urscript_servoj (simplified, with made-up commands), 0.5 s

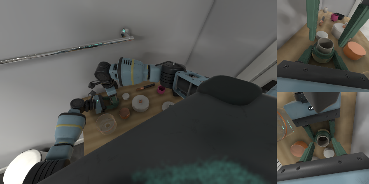R joints 85 18 -78 78 67 -90 -28, 528 -79 67, 0 0 -100, 100 -6 0, 56. L joints 55 -3 -27 48 82 -71 90, 529 -75 14, -7 -92 -39, -100 8 0, 61. Torso joints 469. Base. Head -30 52. Camera 137 -38 581, 53 -31 -79, -50 -86 0
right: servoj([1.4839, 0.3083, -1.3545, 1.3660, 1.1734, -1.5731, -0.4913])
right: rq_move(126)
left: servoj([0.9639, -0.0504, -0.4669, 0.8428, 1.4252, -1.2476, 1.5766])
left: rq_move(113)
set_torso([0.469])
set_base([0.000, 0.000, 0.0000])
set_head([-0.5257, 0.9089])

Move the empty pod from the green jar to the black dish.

right: servoj([1.4699, 0.3040, -1.3603, 1.3512, 1.1619, -1.5563, -0.4984])
right: rq_move(133)
left: servoj([0.9639, -0.0503, -0.4664, 0.8423, 1.4259, -1.2478, 1.5757])
left: rq_move(136)
set_base([0.000, 0.000, -0.0001])
